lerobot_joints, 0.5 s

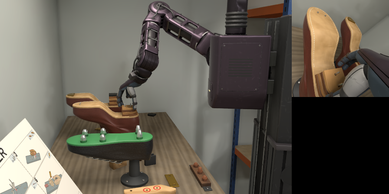R joints 126 24 -136 134 67 -74 141, 423 -116 189, 0 0 -100, 84 -54 0, 62, tips 13 2 105, 20 76 105, 5 77 106, -8 34 55, -18 33 50. Torso joints 654. Base. Camera 202 909 456, 14 -97 -22, -99 -14 -1
{"j1.pos": 126.3, "j2.pos": 24.1, "j3.pos": -136.1, "j4.pos": 134.0, "j5.pos": 67.5, "j6.pos": -73.9, "j7.pos": 141.3, "grip.pos": 77, "thumb_x.pos": 12.7, "thumb_y.pos": 1.8, "thumb_z.pos": 104.6, "index_x.pos": 20.2, "index_y.pos": 76.4, "index_z.pos": 105.4, "middle_x.pos": 4.9, "middle_y.pos": 76.6, "middle_z.pos": 105.5, "ring_x.pos": -8.0, "ring_y.pos": 34.2, "ring_z.pos": 55.3, "little_x.pos": -17.7, "little_y.pos": 32.9, "little_z.pos": 50.2, "t1.pos": 653.6, "forward.pos": 0.0, "left.pos": 0.0, "turn_left.pos": 0.0}

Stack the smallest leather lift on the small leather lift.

{"j1.pos": 135.9, "j2.pos": 31.3, "j3.pos": -136.2, "j4.pos": 131.5, "j5.pos": 75.6, "j6.pos": -72.6, "j7.pos": 127.7, "grip.pos": 66, "thumb_x.pos": 12.7, "thumb_y.pos": 6.2, "thumb_z.pos": 104.6, "index_x.pos": 20.2, "index_y.pos": 74.2, "index_z.pos": 105.4, "middle_x.pos": 4.9, "middle_y.pos": 74.4, "middle_z.pos": 105.5, "ring_x.pos": -9.0, "ring_y.pos": 34.1, "ring_z.pos": 55.3, "little_x.pos": -17.5, "little_y.pos": 32.7, "little_z.pos": 49.4, "t1.pos": 653.1, "forward.pos": 0.0, "left.pos": 0.1, "turn_left.pos": 0.0}
